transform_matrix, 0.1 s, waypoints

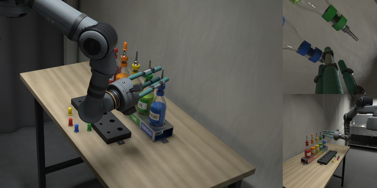R 651 -212 241, 98 16 13, -18 98 13, 38. Camera -137 -1221 883, 51 71 -49, 84 -54 9
matrix: 0.102 -0.178 0.979 0.651 0.145 0.976 0.162 -0.212 -0.984 0.125 0.125 0.241; gripper: 0.038

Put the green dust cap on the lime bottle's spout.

matrix: 0.106 -0.180 0.978 0.651 0.138 0.977 0.165 -0.212 -0.985 0.118 0.128 0.289
